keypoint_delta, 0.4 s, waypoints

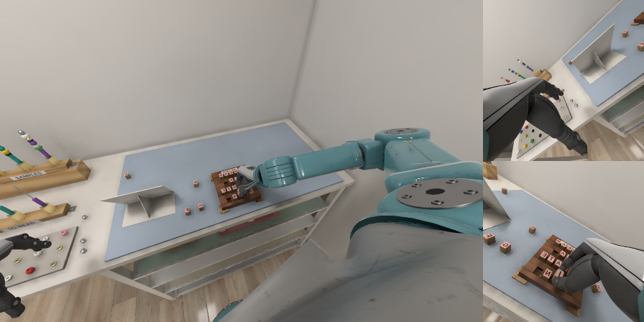R -3 484 337, -24 97 -10, -32 1 95, 5, tips 15 32 124, 16 59 125, 6 45 63. L -421 392 74, 0 100 0, 40 0 -92, 96, tips 15 12 123, 21 -106 124, 4 -106 125. Base. Head -35 45. Camera 553, 0 71 71, 100 0 0

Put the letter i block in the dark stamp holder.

R499515502501500503504500494t501515495i503485495m500500500 B500500500 E501500
